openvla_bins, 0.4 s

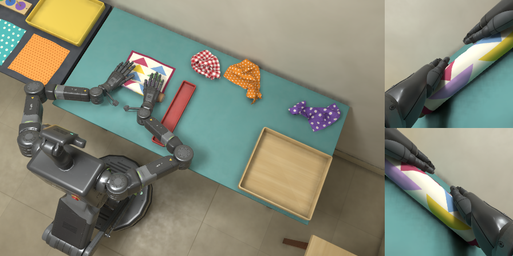R -225 -207 1756, 10 -24 96, 20 -95 -26, 29, tips 50 105 74, 27 143 97, 4 154 102, -17 145 98, -40 123 85. L -372 -274 1774, 31 -16 94, -52 80 30, 30, tips 57 -103 75, 27 -143 96, 4 -153 102, -18 -145 98, -40 -123 85. Base. Camera 1626, 1 -28 -96

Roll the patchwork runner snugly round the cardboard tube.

132 118 130 128 128 128 76 127 128 128 128 128 128 128 128 128 128 128 128 128 128 128 133 119 130 128 128 128 80 128 128 127 128 128 128 128 128 128 128 128 128 128 128 128 128 128 128
